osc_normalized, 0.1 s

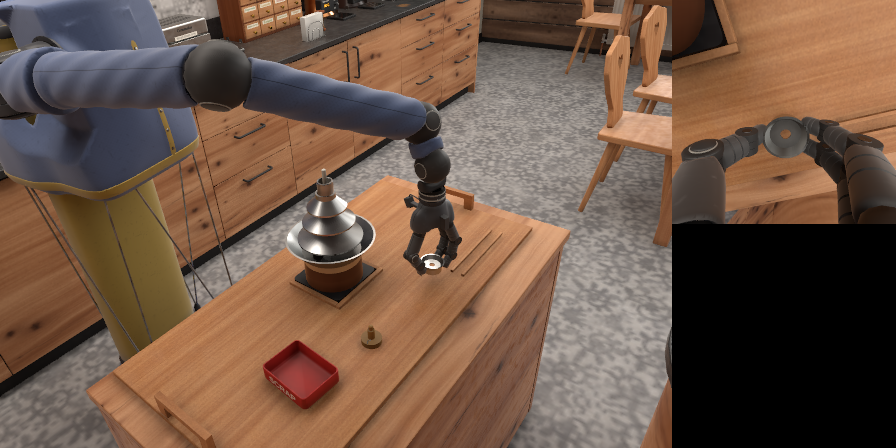R 925 121 71, 1 0 -100, 44 90 1, 40, tips 0 -31 176, 15 31 178, -15 31 178. Base. Camera 1296 -820 863, -47 69 -55, 85 51 -8

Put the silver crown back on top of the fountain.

[-0.018, -0.002, 0.107, 0.000, 0.000, 0.000, 0.67, 0.000, 0.000, 0.000, 0.000, 0.000, 0.000, 0.000, 0.000, 0.000, 0.000, 0.000, 0.000]
